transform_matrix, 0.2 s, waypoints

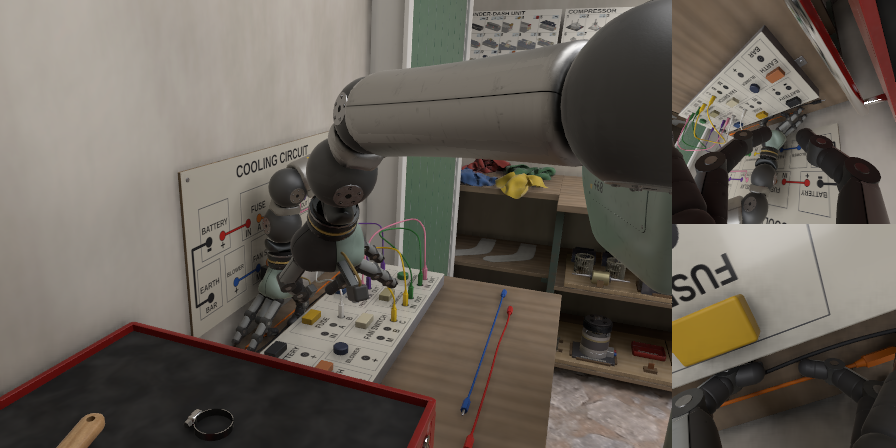R 660 -219 0, 2 4 -100, 58 82 4, 29, tips 0 -26 128, 23 103 129, 0 21 131, -23 103 129. L 548 82 234, 18 -53 -83, 89 44 -9, 23, tips 0 21 145, 23 -103 129, 0 -20 146, -23 -102 129. Base. Camera 463 770 544, 8 -95 -29, -100 -9 1
right matrix: -0.816 0.578 0.018 0.660 0.578 0.815 0.038 -0.219 0.008 0.042 -0.999 0.000; gripper: 0.029; thumb: 0.000 -0.026 0.128; index: 0.023 0.103 0.129; middle: 0.000 0.021 0.131; ring: -0.023 0.103 0.129
left matrix: -0.416 0.892 0.178 0.548 0.726 0.443 -0.525 0.082 -0.547 -0.089 -0.832 0.234; gripper: 0.023; thumb: 0.000 0.021 0.145; index: 0.023 -0.103 0.129; middle: 0.000 -0.020 0.146; ring: -0.023 -0.102 0.129
base: 0.000 0.000 0.000

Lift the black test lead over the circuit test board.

right matrix: -0.821 0.570 0.026 0.660 0.571 0.819 0.051 -0.217 0.007 0.057 -0.998 -0.004; gripper: 0.022; thumb: 0.000 -0.024 0.129; index: 0.023 0.103 0.130; middle: 0.000 0.016 0.131; ring: -0.023 0.103 0.130
left matrix: -0.416 0.892 0.178 0.548 0.726 0.443 -0.525 0.083 -0.547 -0.089 -0.832 0.234; gripper: 0.024; thumb: 0.000 0.022 0.144; index: 0.023 -0.102 0.129; middle: 0.000 -0.019 0.146; ring: -0.023 -0.101 0.129
base: 0.000 0.000 0.001
